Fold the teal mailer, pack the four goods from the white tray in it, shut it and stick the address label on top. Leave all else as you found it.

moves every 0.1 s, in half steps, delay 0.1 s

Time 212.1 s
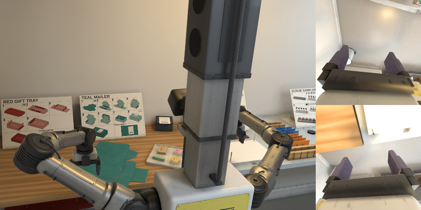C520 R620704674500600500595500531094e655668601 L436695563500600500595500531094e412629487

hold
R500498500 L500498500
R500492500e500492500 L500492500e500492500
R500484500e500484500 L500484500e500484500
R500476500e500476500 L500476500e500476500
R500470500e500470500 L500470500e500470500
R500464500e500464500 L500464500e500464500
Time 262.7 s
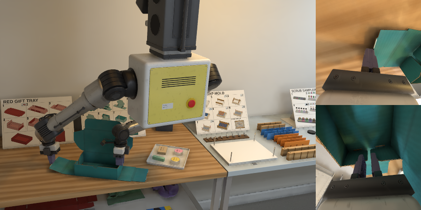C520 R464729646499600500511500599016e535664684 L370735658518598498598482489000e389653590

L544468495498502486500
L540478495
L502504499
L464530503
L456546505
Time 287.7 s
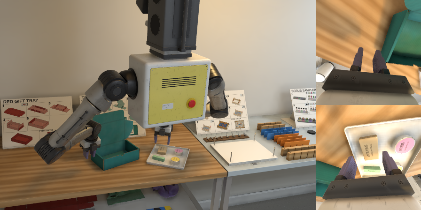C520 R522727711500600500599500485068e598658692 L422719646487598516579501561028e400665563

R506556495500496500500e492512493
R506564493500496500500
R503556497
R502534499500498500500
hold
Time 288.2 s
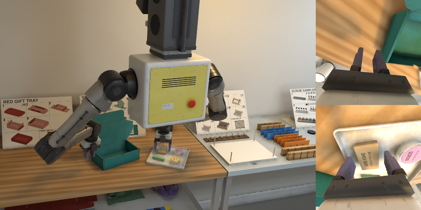C520 R523740711500600500599500487076e595662689 L422719646487598516579501561028e400666563

hold
R500498500500500500466
hold
hold
hold
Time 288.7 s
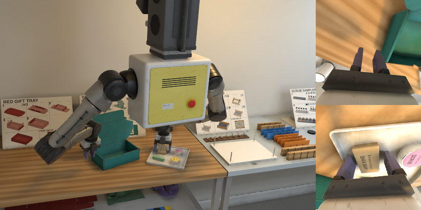C520 R523741711500600500599500488074e595662689 L422719646487598516579501561028e400666563

hold
hold
hold
hold
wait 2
R500474500
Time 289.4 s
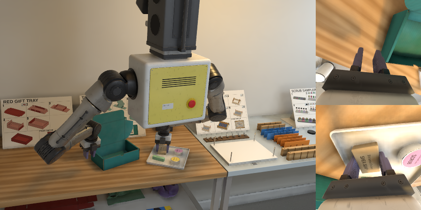C520 R523741711500600500599500488051e595662689 L422719646487598516579501561028e400666563

R496444500500498500500
R477418504500490500500
R453412504500482500500
R416432503500468500500
R391462502500456500500e403496533
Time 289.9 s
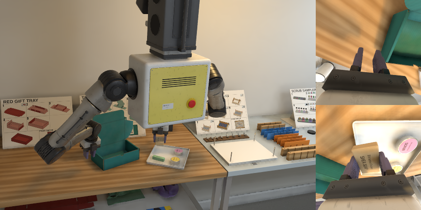C520 R516723711500600500600500498051e595658694 L422719646487598516579501561028e400666563

R377480495500452500500e385498528
R379488485500456500500e384500516
R385496465500464500500e391506502
R392498446500472500500e397508490
R396500431500478500500e400510479
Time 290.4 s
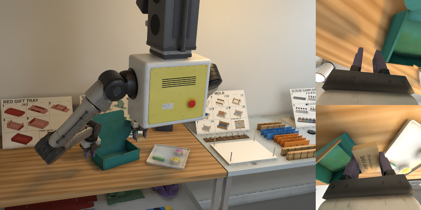C520 R481719704501600500592500539051e561659698 L422719646487598516579501561028e400666563

R400502425501480502500e404510473
R402502424501482502500
R402502424500482500500
R404502425500482500500
R408502430501484502500
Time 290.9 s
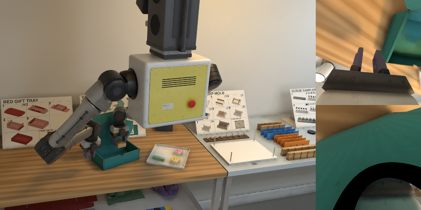C520 R453720683501600500584500555051e533660688 L422719646487598516579501561028e400666563

R427502441501486502500
R444500455500490500500
R472500478500494500500e468490484
Re488494499
hold
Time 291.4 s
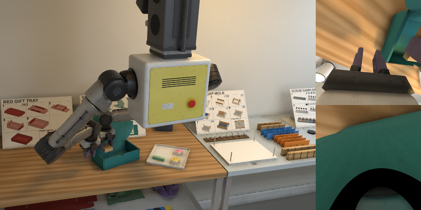C520 R441720674500600500579500562051e521659681 L422719646487598516579501561028e400665563

R500500500
R500504500
R500526500
R502552499
R501566497
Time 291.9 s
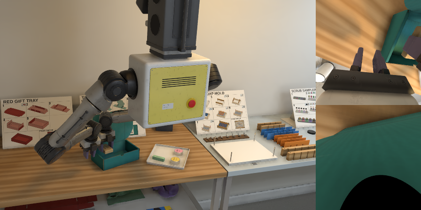C520 R441726674500600500579500561051e520660678 L422719646487598516579501561028e400665563

R500568500
R500560500
R500548500500500500510
R500528500
hold
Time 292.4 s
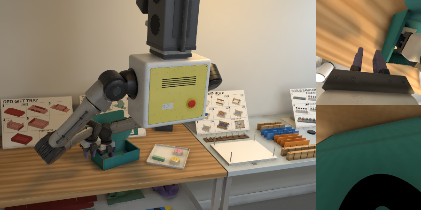C520 R441741673501600500579500562051e516663670 L422719646487598516579501561028e400665563

L500500500
R501500502
hold
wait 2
R500468500
R500434500e524486542
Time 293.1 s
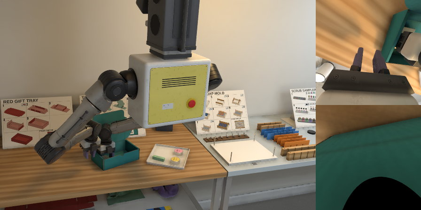C520 R441740674501600500579500562061e517663672 L422719646487598516579501561028e400665563

R502406505
R513398509500500500496
R543428531
R575468558500498500493
R592494572499496498500e591496560
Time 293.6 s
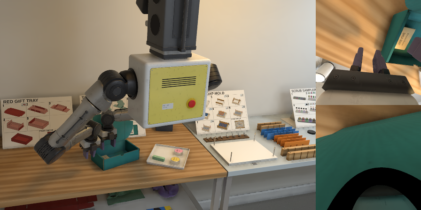C520 R447719679500600501579500562061e531660687 L422719646487598516579501561028e400665563

R594502571499494498489e592492552
R592504572e592492544
R595506573498496501494e594490538
R595506573500496500500
R595506569500494500500
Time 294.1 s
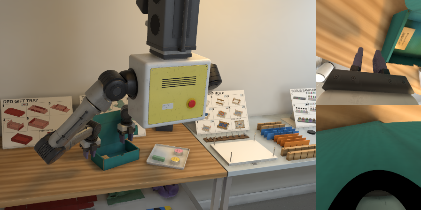C520 R471719697500600500576500565044e551658697 L422719646487598516579501561028e400665563

R598510550499490498500
R599512523499482498500
R595516476500472500500
R587522436500464500500e583496493
R580524420500462500500e572498489
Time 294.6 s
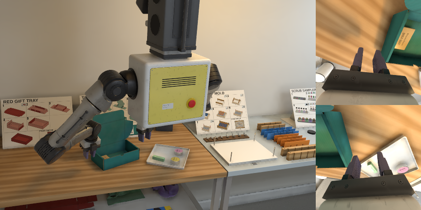C520 R499722703500600500563500578044e580655700 L422719646487598516579500561028e400665563

R573520423500464500500e564498486
R561516437499472498500e550500488
R545512453499480498500e535500490
R523506474500488500500
hold
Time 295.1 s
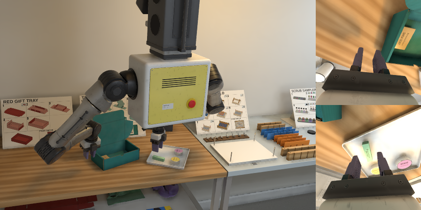C520 R516727686500600500540500592044e593655698 L422719646487598516579501561028e400666563

hold
hold
R502530499
R504558500
R505564498
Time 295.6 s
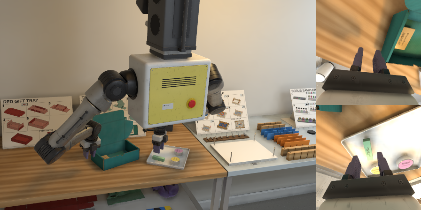C520 R516731686500600500539500592044e592657696 L422719646487598516579501561028e400666563

R502554499
R500532500
R500510500
hold
R500500500500500500466
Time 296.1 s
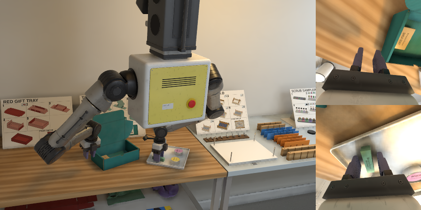C520 R517741685500600500539500592044e590660694 L422719646487598516579501561028e400666563

R500500500
hold
hold
hold
hold
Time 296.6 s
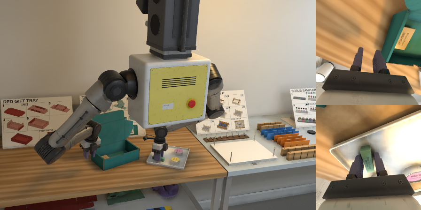C520 R517741685500600500539500592022e590660694 L422719646487598516579501561028e400666563

hold
hold
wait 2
R500476500
R500448500
R501422502e515466524
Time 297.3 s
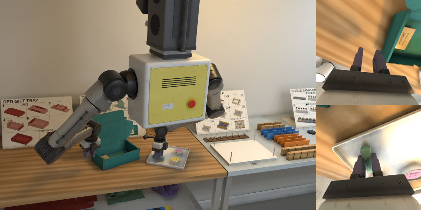C520 R517735685500600500539500592019e592658695 L422719646487598516579501561028e400666563

R494410501
R464426499500508500500
R428454496499516498500
R398478494499522498500
R389494493500524500500
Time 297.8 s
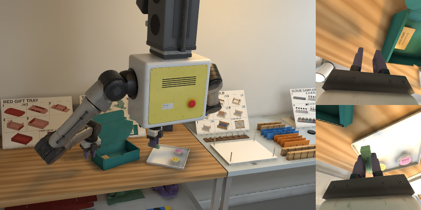C520 R503719685501600500549500587019e582656699 L422719646487598516579501561028e400666563

R387502494501526502500
R387504494501526502500e394518485
R387504494500526500500e393512483
R386502497500526500500e393510477
R392502494501524502500e396506470
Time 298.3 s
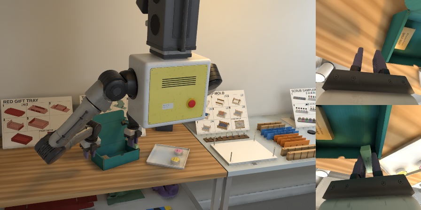C520 R475720684501600500567500574019e558661696 L422719646487598516579501561028e400665563

R398502494501522502500
R417502496501518502500
R439500497500514500500
R470500501500508500500
hold
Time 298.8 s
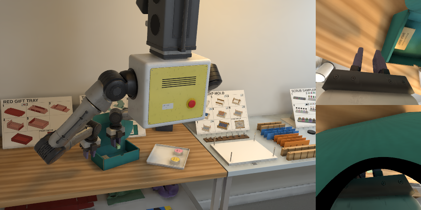C520 R453720682501600500579500561019e533661687 L422719646487598516579501561028e400666563

R501500502
hold
R499504498
R500528500
R500554500
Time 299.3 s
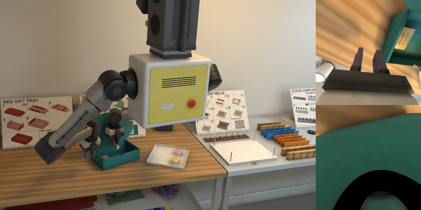C520 R452723683500600500579500561019e533662686 L422719646487598516579501561028e400666563

R500566500
R502568499
R502562499
R500550500501500502510
R500526500
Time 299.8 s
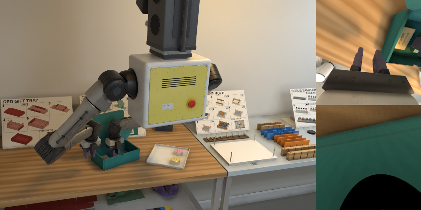C520 R453739683500600500579500561019e530665680 L422719646487598516579501561028e400666563

R500508500
hold
hold
hold
R500466500e507488521
R501428502
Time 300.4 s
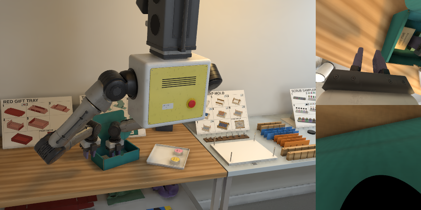C520 R453741683500600500579500561029e529666678 L422719646487598516579501561028e400666563

R505402506500500500503
R517396512499500498517
R549430539
R580474565500500500531e582486550
R601498577
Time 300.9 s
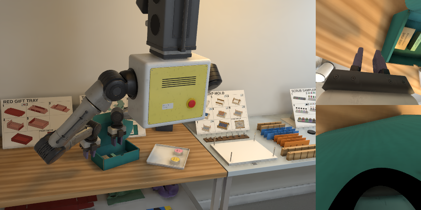C520 R457719686500600500579500561029e538661690 L422719646487598516579501561028e400665563

R599504578500500500537
R598508576
R601508572499500498525
R608508554e598484517
R613510530500500500500e605484509
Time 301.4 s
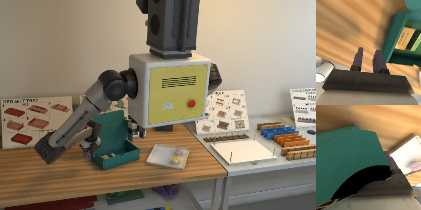C520 R488720709500600500579500561078e570657700 L422719646487598516579501561028e400665563

R620514507e611486498
R623516494e613484488
R623516490e611480482
R623516490e607474480
R620516489e599468477
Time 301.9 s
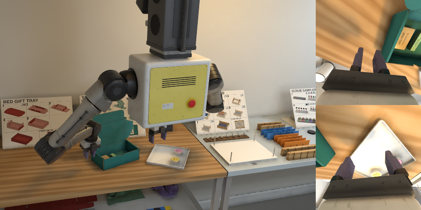C520 R518723710500600500579500561080e595653698 L422719646487598516579501561028e400665563

R614514490
R593512493
R567508493
R536504497
hold
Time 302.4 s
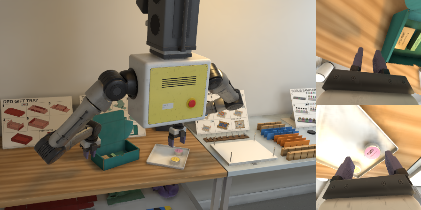C520 R545727707500600500579500561080e617645692 L422719646487598516579501561028e400665563

hold
hold
R504530498
R505558498
R505564496
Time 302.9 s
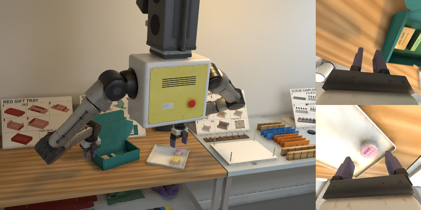C520 R547729707500600500579500561080e617645691 L422719646487598516579501561028e400665563

R502554499
R502532499
R500510500
hold
R500500500500500500466
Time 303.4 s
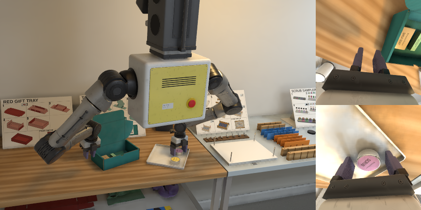C520 R547741707500600500579500561080e614651689 L422719646487598516579501561028e400665563

hold
hold
hold
hold
hold
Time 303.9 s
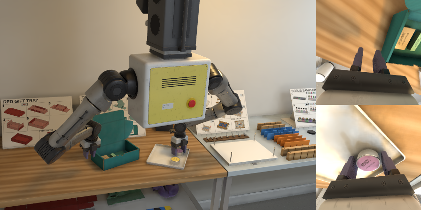C520 R547741706500600500579500561058e614651689 L422719646487598516579501561028e400665563

hold
hold
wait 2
R500476500500500500490
R496450500
R486426502
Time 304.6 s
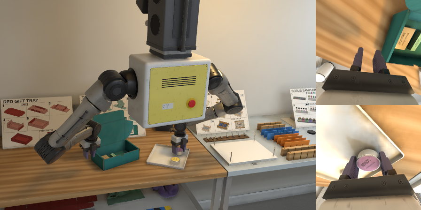C520 R547735706500600500579500561054e616648690 L422719646487598516579501561028e400665563

R467418500e501472522
R435434497
R406460497
R387480494
R386488495
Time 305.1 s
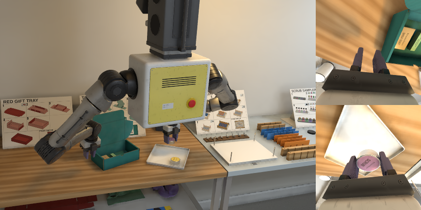C520 R528721706500600500579500561054e605650696 L422719646487598516579501561028e400665563

R387492494
R387494492e399526515
R388494485e398522512
R392496475e400522502
R398500459e404524493
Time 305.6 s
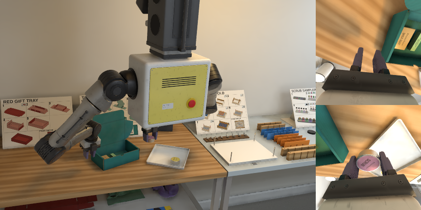C520 R497719702500600500579500561054e577657699 L422719646487598516579501561028e400665563

R403502447e409522484
R410504438e413522478
R419504438e420518475
R435504448e435514477
R452502463
